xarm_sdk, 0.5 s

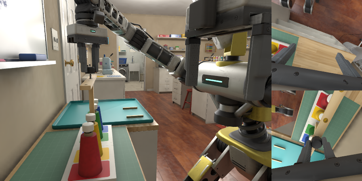R 507 -88 278, 0 0 -100, 87 50 0, 29. L 340 253 269, 0 0 -100, 0 100 0, 110. Base. Camera 535 459 304, -30 -94 -18, -95 31 0
right.set_servo_cartesian([506.7, -88.1, 278.3, -179.9, 0.2, 120.1])
right.set_gripper_position(224)
left.set_servo_cartesian([340.2, 252.7, 269.0, 180.0, 0.0, -180.0])
left.set_gripper_position(850)
base.move(0.0, 0.0, 0.0)

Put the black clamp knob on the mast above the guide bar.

right.set_servo_cartesian([506.4, -88.0, 265.5, -179.9, 0.2, 120.1])
right.set_gripper_position(3)
left.set_servo_cartesian([340.1, 252.8, 268.9, 180.0, 0.0, -180.0])
